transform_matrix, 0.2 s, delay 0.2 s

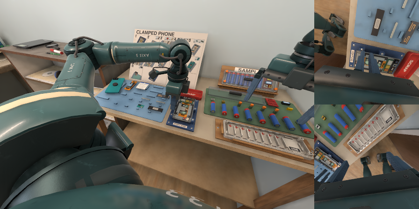R 479 38 174, 0 0 -100, 0 -100 0, 110. L 389 298 65, 0 0 -100, 88 47 0, 12. Base. Head 48 40. Camera 86 63 387, 51 57 -64, 74 -67 0
right matrix: 1.000 0.000 -0.001 0.479 0.000 -1.000 0.000 0.038 -0.001 0.000 -1.000 0.174; gripper: 0.110
left matrix: -0.467 0.884 -0.001 0.389 0.884 0.467 0.005 0.298 0.005 0.001 -1.000 0.065; gripper: 0.012
base: 0.000 0.000 0.000
head: 0.839 0.699

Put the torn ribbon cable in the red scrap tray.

right matrix: 1.000 0.000 0.000 0.479 0.000 -1.000 0.000 0.038 0.000 0.000 -1.000 0.175
left matrix: -0.467 0.884 0.000 0.403 0.884 0.467 -0.001 0.264 -0.001 0.000 -1.000 0.056
